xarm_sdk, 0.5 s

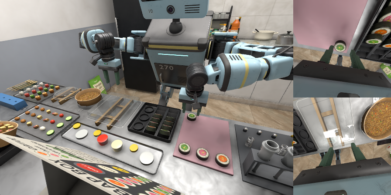R 412 -261 953, 1 0 -100, 0 -100 0, 56. L 409 158 860, -22 0 -98, 1 -100 0, 53. Base. Camera 948 187 1273, -76 -36 -54, -40 92 -5
right.set_servo_cartesian([412.3, -261.2, 953.4, -179.8, -0.4, -0.1])
right.set_gripper_position(430)
left.set_servo_cartesian([408.5, 158.4, 860.1, 179.8, 12.8, 0.3])
left.set_gripper_position(408)
base.move(0.0, 0.0, 0.0)

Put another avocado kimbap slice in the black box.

right.set_servo_cartesian([412.2, -261.4, 953.3, -179.9, -0.4, -0.1])
left.set_servo_cartesian([405.6, 164.6, 852.7, 179.8, 15.5, 0.2])
base.move(-0.1, 0.1, 0.0)
